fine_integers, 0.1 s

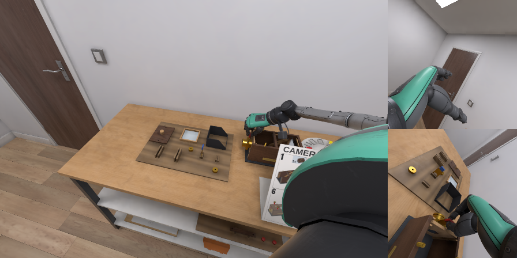R 440 -560 129, 21 -18 -96, 73 68 4, 0, tips 15 36 124, 16 53 126, 6 45 64, -10 42 58, -22 41 52. L 381 459 682, 69 -71 -15, -69 -58 -44, 96, tips 15 12 123, 21 -106 124, 4 -106 125, -13 -107 122, -28 -104 102. Base. Head -30 41. Camera 76 -42 667, 65 -37 -66, -50 -87 0
44017,-55979,12945,11530,26283,-1096,0,1526,3625,12439,1639,5257,12588,639,4465,6423,-1042,4226,5758,-2173,4097,5201,38069,45933,68159,18022,-13065,18877,9600,1503,1196,12309,2111,-10565,12424,395,-10618,12530,-1256,-10691,12154,-2814,-10437,10222,0,0,0,-5195,7170

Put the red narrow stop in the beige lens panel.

44019,-55992,12523,11536,26280,-1110,0,1710,4561,12161,1769,4710,12369,640,4420,6448,-1060,4248,5755,-2123,4059,5224,38083,45937,68153,18022,-13062,18876,9600,1502,1195,12310,2112,-10562,12425,395,-10616,12531,-1257,-10692,12153,-2814,-10435,10223,-3,-8,3,-5171,7148
